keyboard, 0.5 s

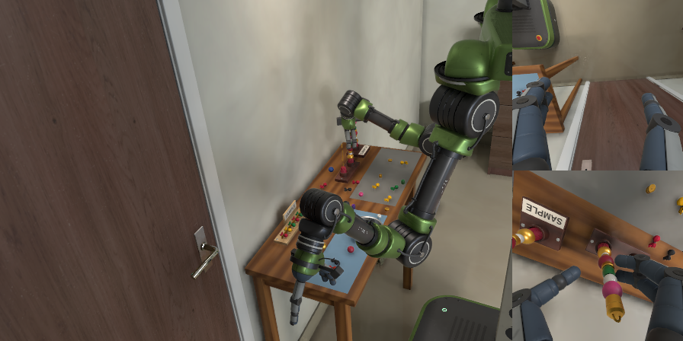R 256 972 1746, 1 100 0, 0 0 -100, 44, tips 0 -31 131, 12 30 132, -12 30 132. L 10 843 795, 0 100 0, -64 0 -77, 126, tips 0 75 145, 12 -74 147, -12 -74 147. Base. Camera 1880, -8 51 86, 99 15 0

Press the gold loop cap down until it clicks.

R> a1 r38 s8 x16 thumb 0 4 0 index 0 -4 0 middle 0 -4 0
